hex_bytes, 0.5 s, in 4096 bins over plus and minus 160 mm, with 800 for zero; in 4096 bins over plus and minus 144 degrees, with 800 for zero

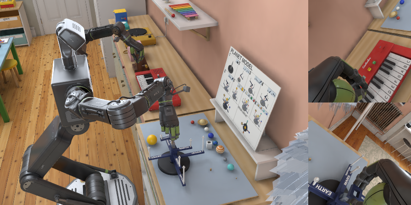R 37 838 1029, -1 100 1, 21 1 -98, 23, tips 15 26 124, 23 63 125, 6 64 125, -10 42 56, -22 42 51. L -141 787 1690, 0 100 0, -98 0 20, 0, tips 15 -43 124, 24 -51 125, 5 -51 125, -10 -41 61, -22 -40 55. Base. Camera 1802, -3 54 84, 100 5 0

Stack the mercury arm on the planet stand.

81F7EC99B7FB7EA800EA18008008008008008008008008008008008008008008007FB7FD803800800800FF5800800800800800800800800800800800800800800800800800800
